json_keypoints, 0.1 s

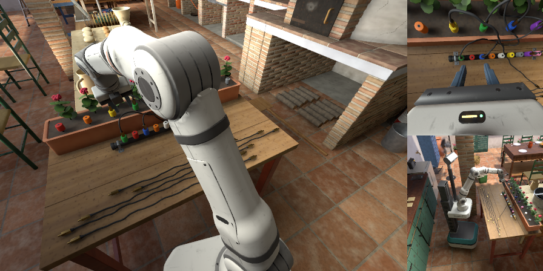R 629 296 1029, 37 -3 -93, 27 -95 14, 42. Base. Camera 2 131 1446, 68 -16 -71, -23 -97 0
{"arm": {"points": [584.7, 299.6, 1140.8, 620.5, 325.4, 1025.0, 636.8, 266.6, 1033.4]}, "base": [0.0, 0.0, 0.000]}

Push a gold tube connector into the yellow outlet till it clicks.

{"arm": {"points": [589.7, 240.8, 1140.8, 604.1, 255.4, 1018.6, 627.6, 199.7, 1030.2]}, "base": [-0.2, 0.0, -0.001]}
